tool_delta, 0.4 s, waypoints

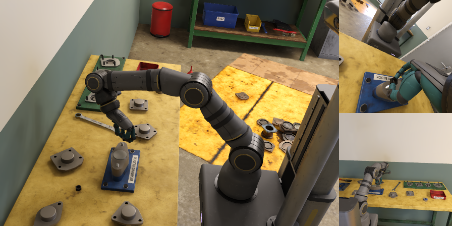R -70 747 864, 3 100 -2, 79 -3 -62, 7, tips 14 25 91, 15 50 91, 6 38 52. Base. Camera 836, 6 58 81, 99 -11 0

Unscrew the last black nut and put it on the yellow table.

R550559498500497578493t501509496i502491495m500500500 B500500500
